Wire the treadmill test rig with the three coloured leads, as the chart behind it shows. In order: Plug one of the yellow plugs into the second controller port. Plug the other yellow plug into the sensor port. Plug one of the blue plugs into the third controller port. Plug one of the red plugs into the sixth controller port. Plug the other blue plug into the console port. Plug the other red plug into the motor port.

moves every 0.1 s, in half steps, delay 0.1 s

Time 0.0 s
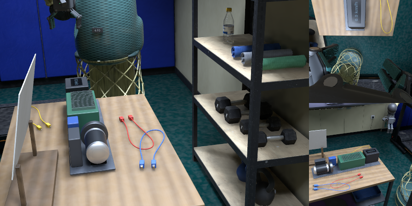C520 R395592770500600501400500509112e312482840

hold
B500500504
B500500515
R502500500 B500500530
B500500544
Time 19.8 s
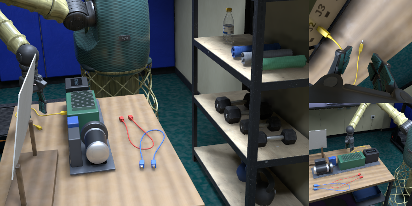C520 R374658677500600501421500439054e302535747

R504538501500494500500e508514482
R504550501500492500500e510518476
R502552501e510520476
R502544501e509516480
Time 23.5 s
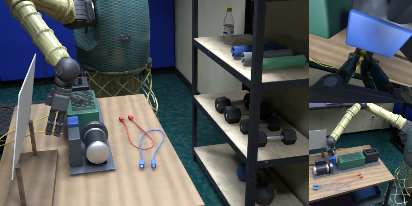C520 R404656622470595496519502402012e359538705

R499500497
hold
hold
hold
hold
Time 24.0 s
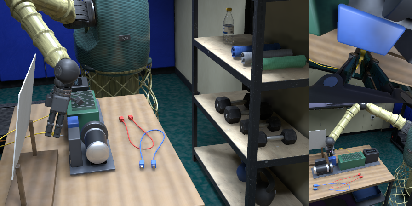C520 R404656621470595495520501402012e359538705

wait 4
R501502504501500496500
R503506509501500490500
R505512512502502482500
R508516515503502476500
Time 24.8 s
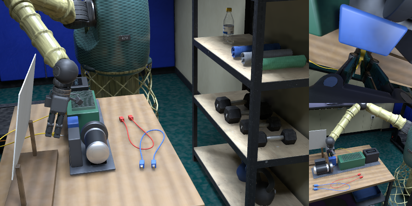C520 R404658623475597496519501402012e354539706

R511516512503500476500
R515512507505500478500
R513508504504500482500
R511504504502500486500
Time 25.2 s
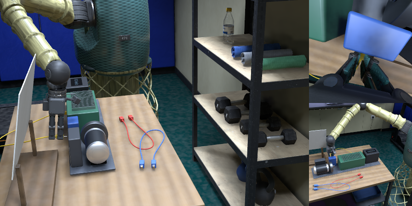C520 R407661624491600499519501402012e347544707

R508502502
R506500502502500494500
R506500502
hold
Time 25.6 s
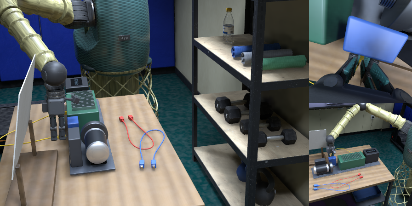C520 R408661625496600500518500402012e345545708

hold
R508500502502500494500
R513502504501500492500
R513500504
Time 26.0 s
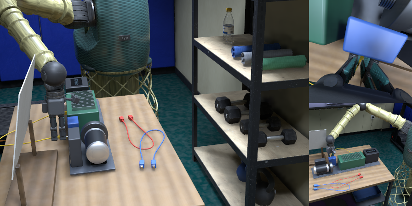C520 R409662625498600500518501402012e344546708

R515500505501500496500
R516500503
R515500505e501508496
R518498504e501506498
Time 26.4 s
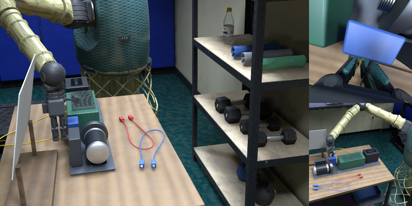C520 R409662625500600501518501402012e344546708

hold
R506498502
R500498500
R497498501
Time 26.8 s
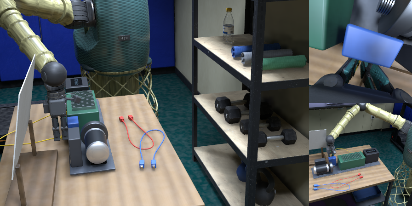C520 R410662625500600501519501402012e344547707

R496498501
R496498499
hold
R494498500
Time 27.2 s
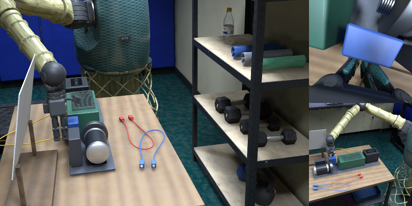C520 R410662625501600501519501402012e344547708

hold
R494498500499500502510
hold
R498498499
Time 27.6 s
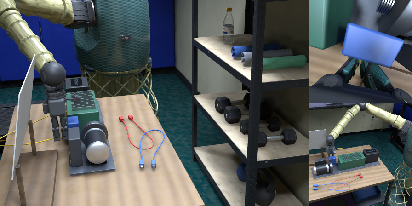C520 R409662625501600501519501402017e343547708

hold
hold
hold
hold
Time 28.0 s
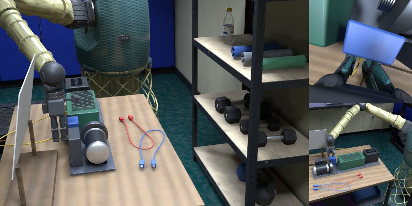C520 R409662625500600501519501402022e343547708

hold
R500496500499500502500
R497492501496500505500
R496484501490500512500
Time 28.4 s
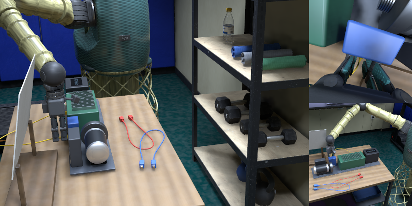C520 R409661625499600500519500402022e344546708

R493476502486502517500
R491462508485508520500
R490454512487516521500e521446513
R493442515490526518500e525446514
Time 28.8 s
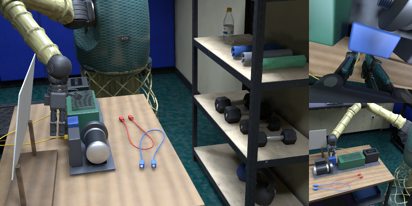C520 R407654626485598490513492401022e348535710

R501434515493534515500e530448512
R520426510502540507500e536458505
R539426502509546499500e541474496
R564442491513550493500e556494482
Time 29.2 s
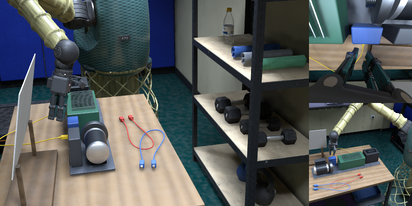C520 R410639628477597496485492402022e355526712

R584462480514550490500e568512469
R597482472514550488500e575528463
R602490469512550487500e577536462
R603494468511550485500
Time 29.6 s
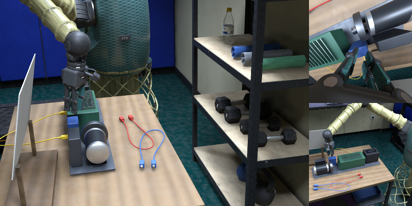C520 R430633623487598512449504414022e370531704

R601496465507550483500
R596504457505550483500
R593510450504550482534
R589518444504550482500
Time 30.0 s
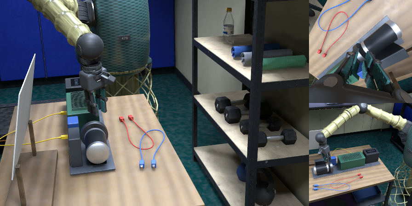C520 R451634613505598519422516440022e386540698

R588520442502550482500e553564477
R586522441498550480500
R581526442496550480500
R566540445495552482500
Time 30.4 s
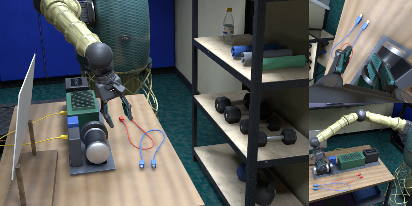C520 R470638600525596515408528473056e398554693

R546556454493550481500
R524562464493542483500
R508558473493534487500
R500538485496522492500
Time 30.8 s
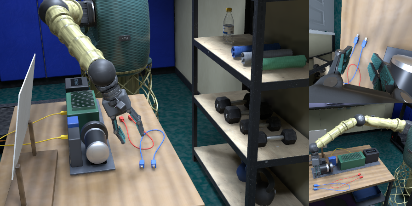C520 R477651592538593502407537502056e400562692

R500516494497510497500
R499504497
R498502499498500499500
hold
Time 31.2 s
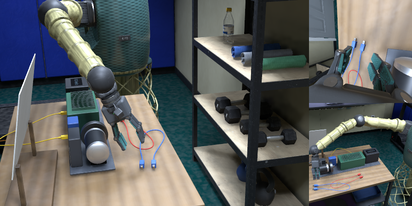C520 R477653591539592500408539505056e399563692

hold
hold
hold
hold
R504510501500498500468
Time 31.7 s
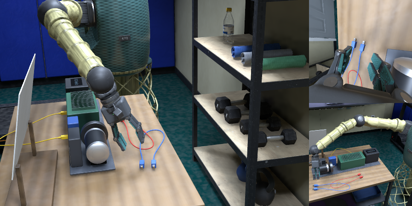C520 R477653591539592499408539505056e399563692

R510524503
R515546505500494500500
R520558504500492500500
R518554504500494500500e518544495
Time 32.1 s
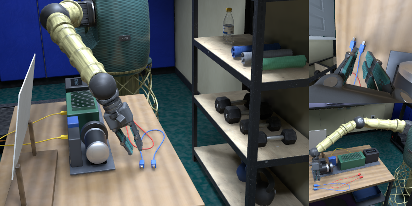C520 R479662592539592501408539502024e402569691

R511540504e508534496
R504526501498498499500
R502518501
R500510500
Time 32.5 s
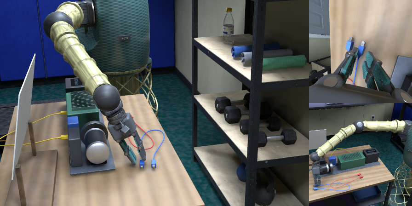C520 R481669592539592502408539500024e404575690

R499506502
hold
hold
R506502500
